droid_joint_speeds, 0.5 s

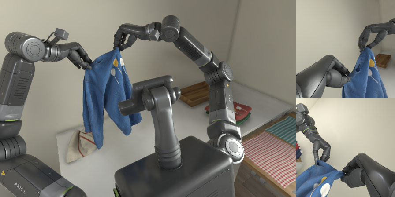R joints 140 38 -65 92 91 -56 29, 521 -37 509, 48 51 -72, 52 49 70, 0, tips 14 36 125, 21 51 126, 3 51 128, -13 47 121, -28 49 110. L joints 128 36 -46 85 96 -82 37, 516 88 462, 11 -55 -83, -81 43 -39, 0, tips 15 -39 125, 21 -53 127, 3 -53 126, -12 -47 122, -28 -49 110. Torso joints 114. Base. Camera -148 180 675, 76 -39 -51, -48 -88 -5

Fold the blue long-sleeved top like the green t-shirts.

[0.07, 0.02, -0.08, 0.06, -0.16, -0.11, 0.18, 0.99, 0.000, 0.000, 0.000, 0.000, 0.000, 0.000, 0.000, 0.000, 0.000, 0.000, 0.000, 0.000, 0.000, 0.000, 0.000, 0.13, -0.03, -0.13, 0.16, -0.39, 0.05, 0.09, 1.00, 0.000, 0.000, 0.000, 0.000, 0.000, 0.000, 0.000, 0.000, 0.000, 0.000, 0.000, 0.000, 0.000, 0.000, 0.000, 0.000, 0.000, 0.000, 0.000]
